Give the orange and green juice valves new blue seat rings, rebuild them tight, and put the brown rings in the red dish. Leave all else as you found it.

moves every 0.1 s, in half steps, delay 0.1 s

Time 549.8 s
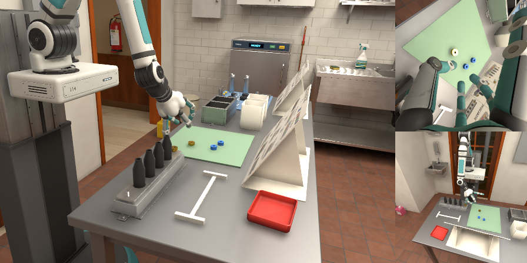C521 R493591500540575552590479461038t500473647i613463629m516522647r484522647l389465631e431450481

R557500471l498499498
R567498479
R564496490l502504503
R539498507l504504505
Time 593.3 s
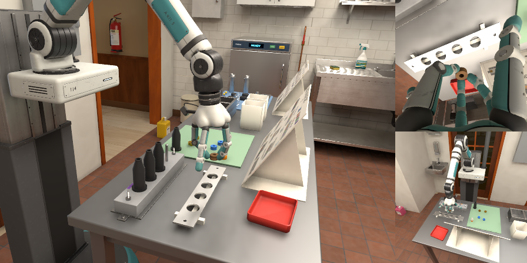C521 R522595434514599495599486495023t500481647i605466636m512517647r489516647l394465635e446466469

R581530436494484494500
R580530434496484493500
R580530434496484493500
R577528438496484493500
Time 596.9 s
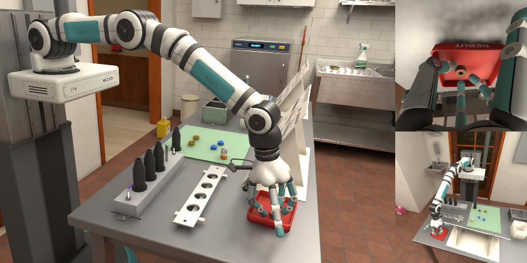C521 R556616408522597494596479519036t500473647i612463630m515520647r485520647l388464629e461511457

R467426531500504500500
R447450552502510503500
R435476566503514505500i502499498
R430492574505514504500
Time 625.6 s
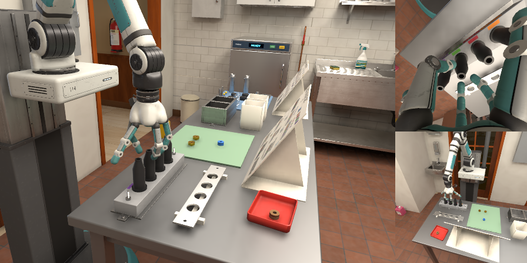C521 R471596437500600500594500467043t500471646i613464629m517523647r483524647l387463629e425449470

R498540501t500501500m499498499r501499500
R498520501t500504500m496495499r503496500
R498508501t500505500
Rt500505500m497496500r503496500
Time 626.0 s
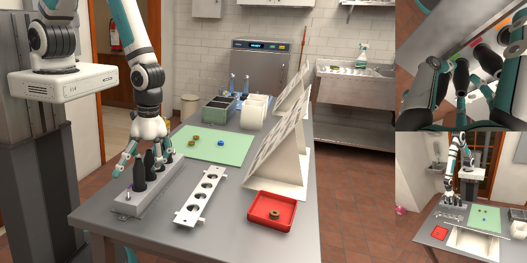C521 R471602437500600500594500467037t500473646i613464629m515520646r484522647l387463629e428452468

Rt500505500m498497500r503496500
Rt500505500m500501500r503496500
Rt500499500r503496500
Rt500502499m499499499r501499499
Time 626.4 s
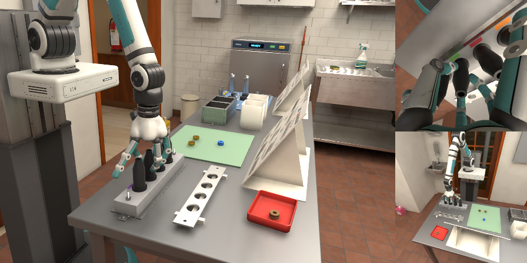C521 R471602437500600500594500467031t500476647i613464629m514520647r487518647l387463629e428453468

Rt500511494i498500502m494492496r505493495l502501502
Rt500520490i494502505m490486492r509487491l506502505
Rt500517491m491488493r508488493
Rt500519490i494502505m490486492r509487492l506502505
R497488499t500520489i494502505m490485491r510486491l506502505
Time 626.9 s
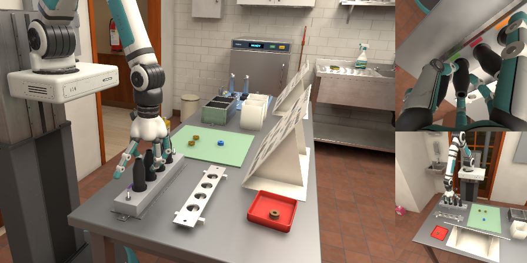C521 R471603437500600500594500467027t500478646i608465633m513518646r488517646l392465633e428453468

R498478501t500522487i494502505m488483489r511484489l506502505
R498466501t500524485i494502504m487481487r513482488l506502504
R497454499t500525484i494502504m486480486r513482487l506502504
R497430499i494502504r514482487l507502504
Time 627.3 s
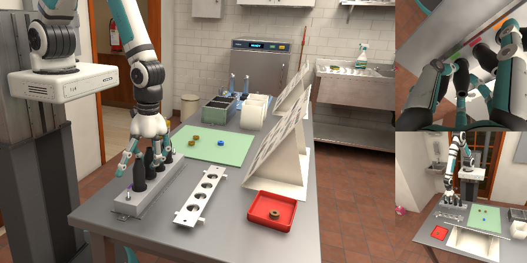C521 R471600437500600500594500467027t500479646i601467639m512518646r487516646l398467638e426451469

R499414503i493502504l507502504
R502416522t500524485l507502504
R509428546l507502503
R515448573i497501501
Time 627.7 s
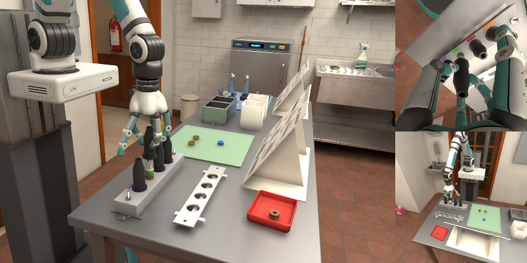C521 R472581440500600500594500467026t500479646i593470643m512518646r488516646l407470643e414442480

R520470593
R520490604i497501501
R522502608
R522510608
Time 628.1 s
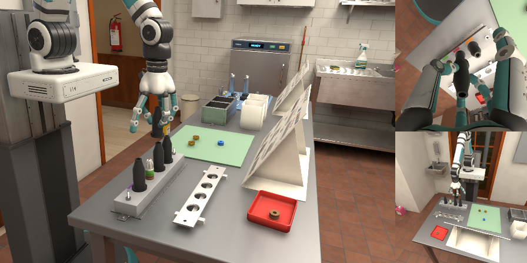C521 R476576458500600499594500467026t500479646i590471644m512518646r488516646l411471645e411439487

R522516605
R521524603
R520532602
R519544596
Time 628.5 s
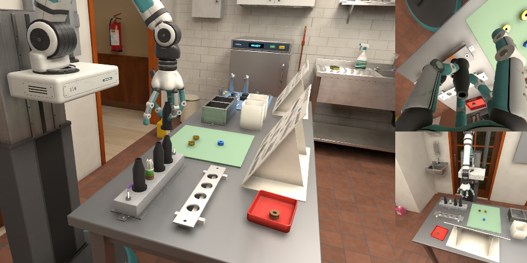C521 R481579481500600499594500467026t500479646i590471645m512518646r488516646l411471645e415440494

R518556589
R515572577
R511584563
R507586540
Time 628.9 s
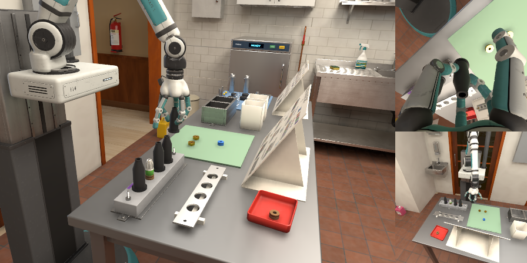C521 R485591501499600499594500467026t500479646i590471645m512518646r488516646l411471645e426445500

R503580521r515483487
R500562507
R498540501t500519489m489483489r512486490
R497520499t500508497m495493497r505494497
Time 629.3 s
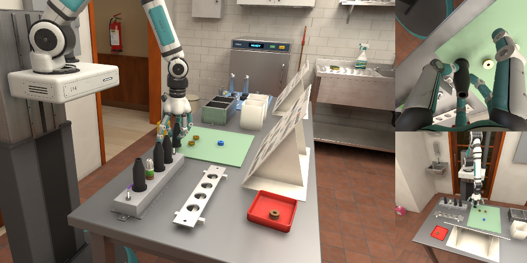C521 R486609507499600499594500467026t500479646i590471645m513518646r488517646l411471645e442455504

R496508498t500499500m499500500r499500500
Rm500501500
Rt500500499r499501500
Rt500500499m500501499
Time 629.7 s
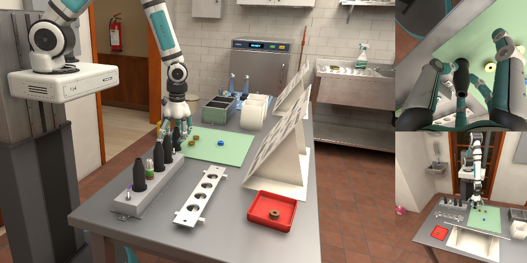C521 R486611507500600500594500467030t500477647i590471645m513519647r487517646l411471645e442456503

Rt500498500i503499499m502502500r498503500l497499499
Rt500494500i509497495m504505500r496506500l491497496
Rt500493500i515495491l485495491
Rt500496500i515495490m502503500l485495490
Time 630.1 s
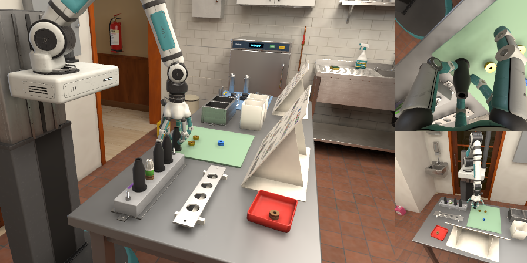C521 R486611507500600500594500467041t500472646i597468641m516523646r483522646l403468641e442456503

Ri513496490m501501500l486496490
Ri509497493l490497492
Ri506498495
Rl497499497
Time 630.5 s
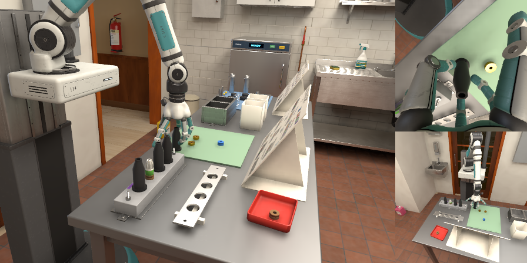C521 R486611507500600500594500467044t500470646i611464630m517524646r482524647l389464631e442456503

R497492499
R497474499l499499499
R497452499
R497430499l499500500
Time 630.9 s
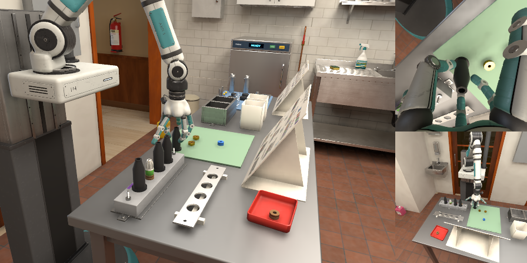C521 R486607507500600500594500467044t500470646i612464630m517524646r482524647l388463629e441455503

R497420490
R492426470
R485442444t500502500m499498500r502498500
R479458417t500501500m500499500r501499500
